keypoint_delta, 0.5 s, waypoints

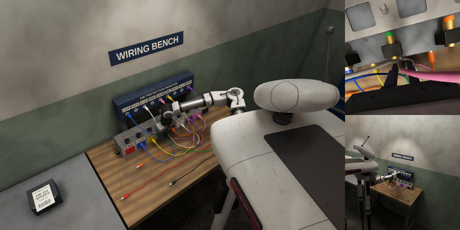R -56 960 928, -11 98 14, 80 0 60, 24. Base. Camera 1872, 0 65 76, 100 1 0

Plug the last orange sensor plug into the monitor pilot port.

R552393429500499476474499500 B500500500
